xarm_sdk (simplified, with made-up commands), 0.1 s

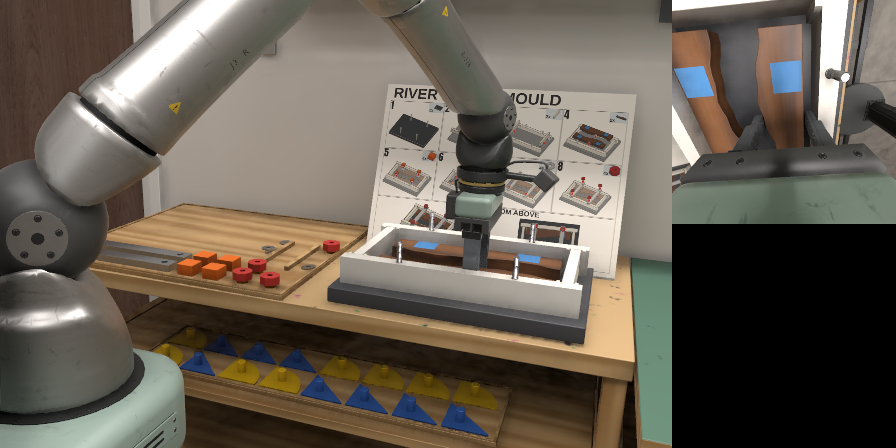R 505 -327 49, 0 0 -100, -100 1 0, 59. Base. Camera -430 -472 375, 90 35 -27, 36 -93 2
arm.set_servo_cartesian([505.4, -326.5, 49.0, -180.0, 0.0, -90.8])
arm.set_gripper_position(458)
base.move(0.0, 0.0, 0.0)

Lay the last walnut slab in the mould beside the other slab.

arm.set_servo_cartesian([505.2, -326.6, 48.5, -179.9, 0.1, -90.9])
arm.set_gripper_position(526)
base.move(0.0, -0.2, 0.0)
